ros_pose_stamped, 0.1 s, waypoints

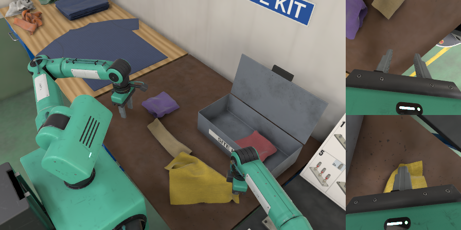R 518 -177 14, -1 1 -100, -75 -66 1, 0. L 373 331 154, 1 0 -100, -87 -49 -1, 49. Base. Camera -7 -480 1012, 43 55 -71, 78 -63 -2
right_pose: {position: {x: 0.5181, y: -0.1770, z: 0.0141}, orientation: {x: 0.912, y: -0.411, z: -0.006, w: 0.000}}
right_gripper: {position: 0.0000}
left_pose: {position: {x: 0.3729, y: 0.3310, z: 0.1537}, orientation: {x: -0.863, y: 0.504, z: -0.002, w: 0.004}}
left_gripper: {position: 0.0485}
base: {forward: 0.0000, left: 0.0000, turn_left: 0.000}

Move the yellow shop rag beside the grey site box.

right_pose: {position: {x: 0.5209, y: -0.1792, z: 0.0122}, orientation: {x: 0.912, y: -0.410, z: -0.007, w: 0.002}}
left_pose: {position: {x: 0.3725, y: 0.3317, z: 0.1537}, orientation: {x: -0.861, y: 0.508, z: 0.000, w: 0.006}}
base: {forward: -0.0006, left: -0.0001, turn_left: 0.000}
